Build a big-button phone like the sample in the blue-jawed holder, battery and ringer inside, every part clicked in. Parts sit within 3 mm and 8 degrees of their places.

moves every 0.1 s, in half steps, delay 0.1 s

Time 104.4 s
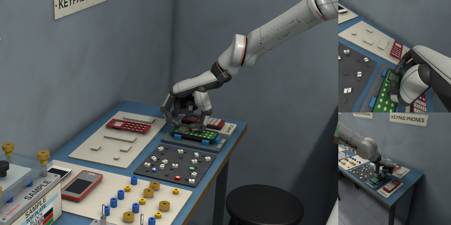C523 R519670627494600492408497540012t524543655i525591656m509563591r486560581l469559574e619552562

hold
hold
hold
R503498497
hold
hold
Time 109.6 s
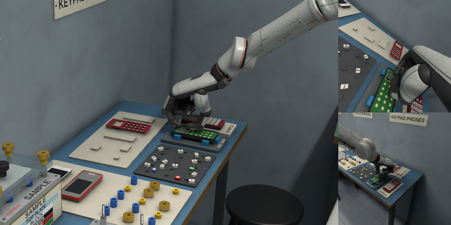C523 R519670628494600502407494536000t524552652i526582655m509562602r486557591l470556582e619552561

R502526499i500498500m500500496r500500496l501501497
Rm500500496r500501496l500501497
R502522496m500500497r500500497
R502508496t500498504i500502503m500500501r499500500l501500500
R502492496t500494505i499505504m500500506r499501505l500499502
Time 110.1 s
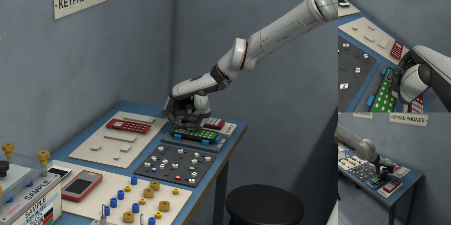C523 R519671628494600502407494536000t525556649i527578652m509562595r486557585l470558577e619552561

R503486497t499491505i498507504r500500506l501498508
R502486499t499491503i498507502m500501505r500500504
Rt499496501i499503501m500500503r500500503l501498504
Ri500501500m499500503r500500503l500500501
Rm499500503
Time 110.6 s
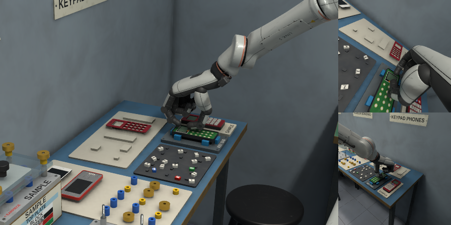C523 R519669628495600502407495536006t524547655i525586657m509562602r486557591l470555584e620551560

hold
R500496500t501498500i500502500m500500502
R497484500t500492500i499507500
R493472501t499487500i498512500
R490468503t498484506i497516506
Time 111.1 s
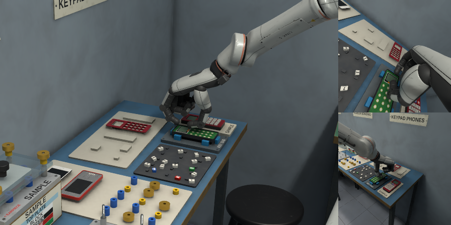C523 R519667628495600502407495536013t524542655i525591657m509562606r486557594l470556584e620551560

R485472504t496485514i497517516
R483476504t498485519i498512518
R478478505t502485514i500515513
R474484506t501482508i500516506
R471488506499498498500t500482503i500519502
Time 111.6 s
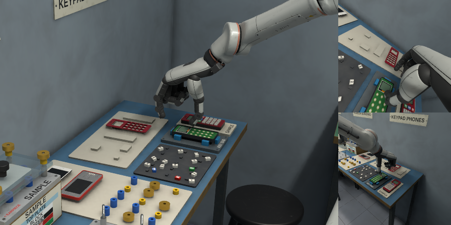C523 R513660629495600501407495536052t523516675i521617677m509562606r486557594l470556584e619551560

R470492507t499481500i500518500
R467494507t500482499i500517499
R465494508t500487499i500511499
R467494507500498500500
R467496507i500501500
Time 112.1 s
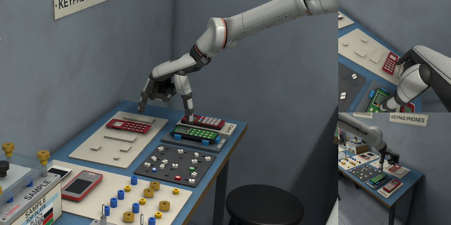C523 R503659632497600501406497534093t522489676i521644677m509562606r486557594l470556584e612555565

R468498509
R468498509500500500500
R467498507
R467500507500498500500
R467502507
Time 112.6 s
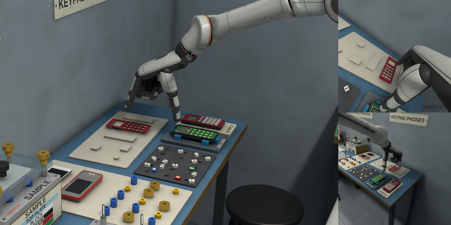C523 R495659634498600500406498534093t522488676i521645677m509562606r486557594l470556584e606558568

R467502507
R468504509500500500500
R471506509502498499500
R471510506
R471514506
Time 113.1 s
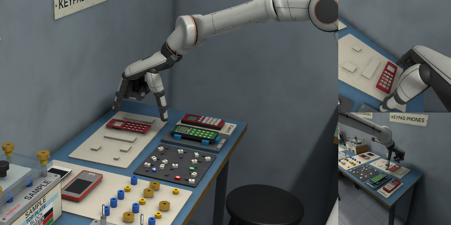C523 R485660636499600500405499532093t522488676i521645677m509562606r486557594l470556584e599563572

R475516505
R478518505
R483518504
hold
R500500500
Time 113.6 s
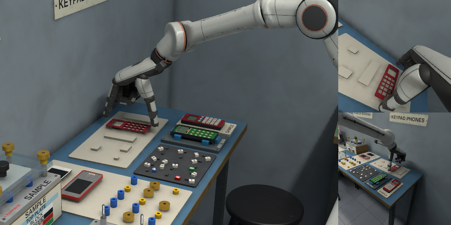C523 R479666638499600500405499532093t522488676i521645677m509562606r486557594l470556584e593568575

hold
hold
R502502499
R502506499
R502510499
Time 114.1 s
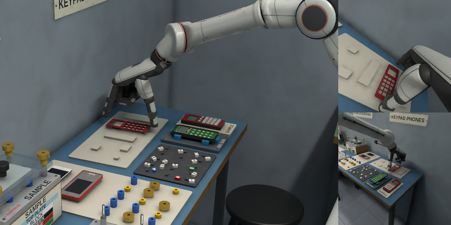C523 R479666638499600501405499532093t522488676i521645677m509562606r486557594l470556584e593569575

R501512502
R503514500
R503514500
R502510499
R502506499
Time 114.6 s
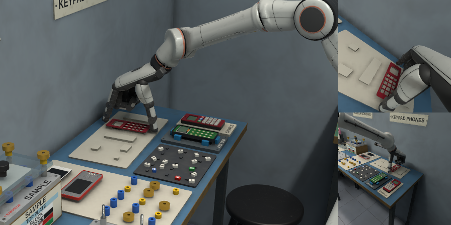C523 R479670638499600500405499532093t522488676i521645677m509562606r486557594l470556584e592570576

hold
hold
Rt500505501i500497501
Rt500507501i500495501
Rt500506500
Rt500504500i500496500
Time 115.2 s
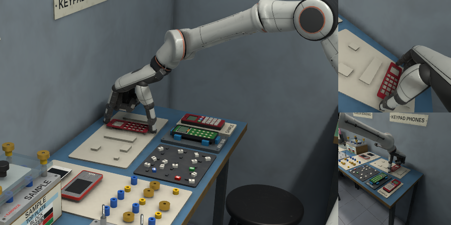C523 R479671638499600501405499532087t522493677i521640679m509562606r486557594l470556584e592570576

Rt500501500i500499500m500500499
Rt500505502i500495502m500500497r500500498l500500498
Rt500510502i500491502m500499495r500500496l501500496
Rm500500495r500500496l501501496
R502496499m500500495r500500496l501501496
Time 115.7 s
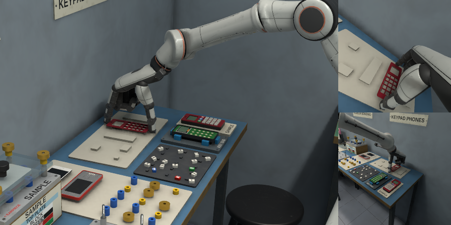C523 R479670638499600501405499532085t522494677i521639679m509562602r486557591l470556582e592570576

R506482498m500500496r500500496l501501496
R515464496m500500496r500501496
R536452490m500500496r500501496l500501497
R558452482m501500496r500501496l500501497
R579464475499502498500m501500496r499501496l500501497
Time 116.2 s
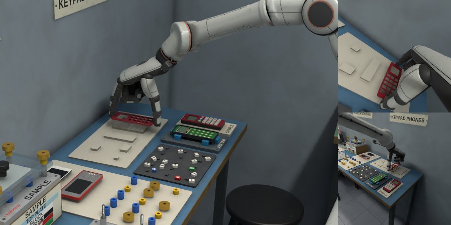C523 R484663636498600501405498532085t522494677i521639678m509562595r486558584l470557576e596566573

R593482471499502498500m500501496r499501497l500501497
R600494470499502498500
R600498470499502498500m500502498r500502498l500501498
R598504470
R593508471497502497500
